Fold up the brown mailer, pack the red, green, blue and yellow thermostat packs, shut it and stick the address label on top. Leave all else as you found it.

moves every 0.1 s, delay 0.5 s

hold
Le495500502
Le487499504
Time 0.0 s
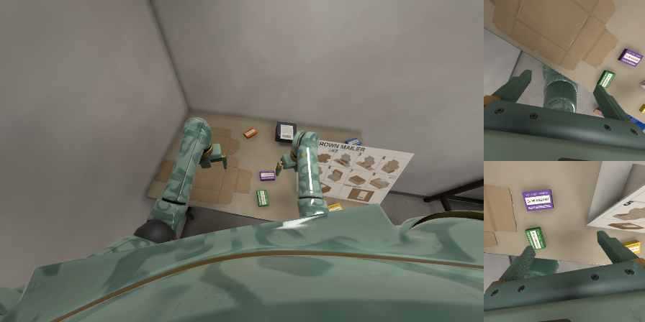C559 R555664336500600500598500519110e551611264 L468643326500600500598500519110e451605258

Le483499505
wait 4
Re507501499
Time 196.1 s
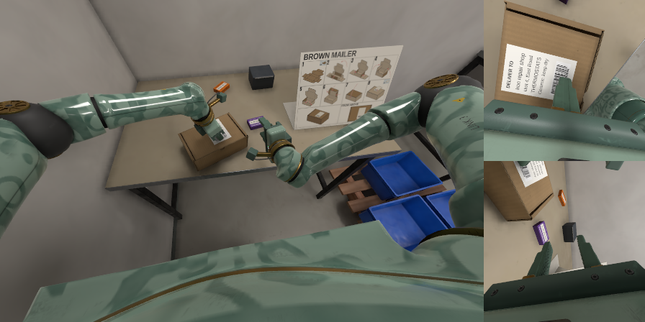C559 R522601347471530591483405526044e600549311 L480622349526595517555500416000e416549292

L475477480
R500500500 L477478481499500500500
L486486487
hold
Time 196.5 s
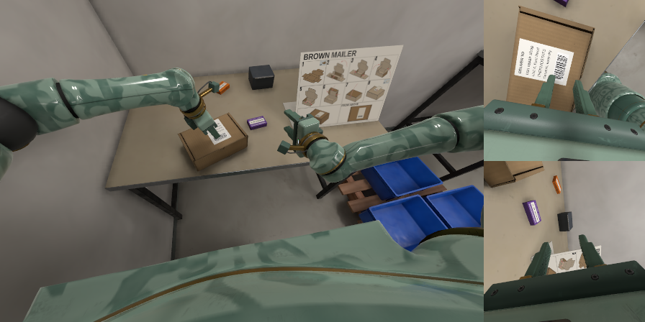C559 R538596349471530591483405526050e616545299 L474611345526595518555500416033e409542290

hold
L500500500
hold
hold
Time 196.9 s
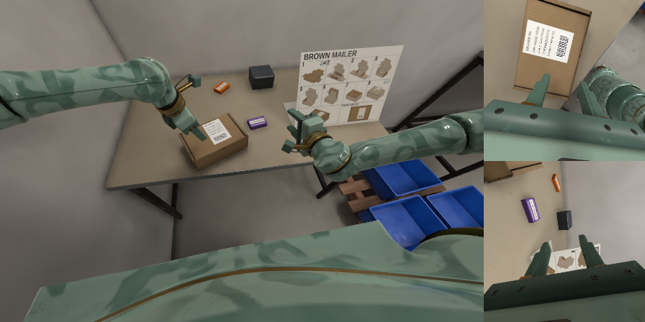C559 R539595349471529591483405525050e619545297 L465601336526595518555500417050e396535283

hold
hold
hold
hold
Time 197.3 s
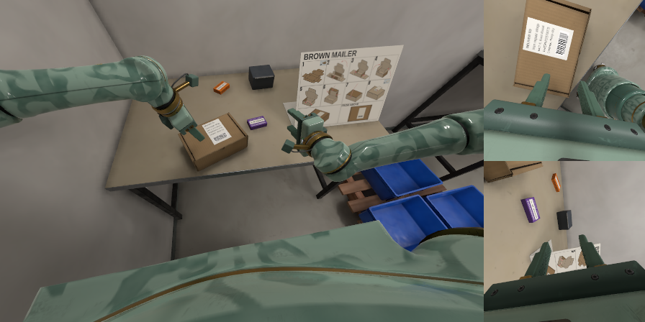C559 R539595349471529591483405526050e619545297 L465601336526595517555500416050e396535282

hold
hold
hold
hold
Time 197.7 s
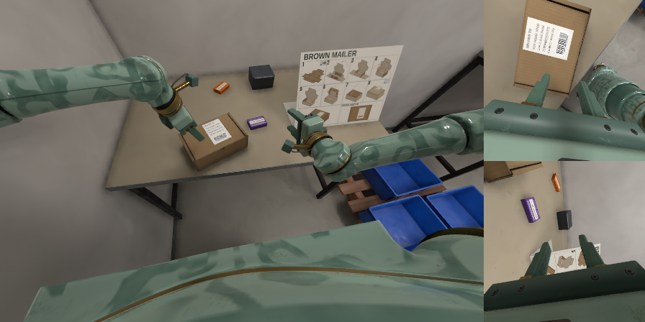C559 R539595349471529591483405526050e619545297 L465601336526595517555500416050e396535282

hold
hold
hold
hold
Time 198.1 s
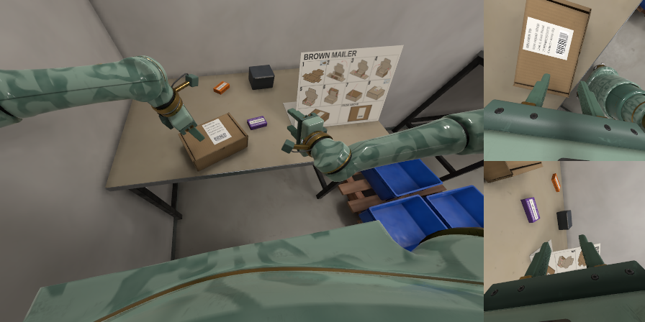C559 R539595349471529591483405526050e619545297 L465601336526595517555500416050e396535282

done
